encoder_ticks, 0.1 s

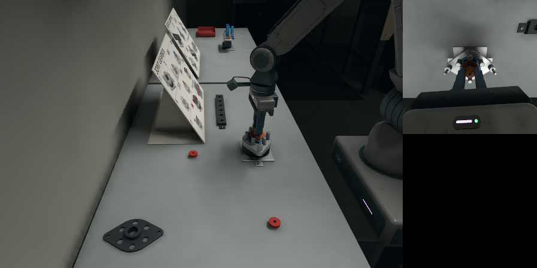R joints -10 17 -29 128 14 38 -35, 421 -106 91, 0 0 -100, 10 -100 0, 20. Torso joints 483. Camera 572 650 563, 2 -84 -55, -100 -2 -1
1938,2240,1713,3504,2204,2478,1649,20,483

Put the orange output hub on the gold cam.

1941,2244,1716,3506,2208,2473,1644,0,483
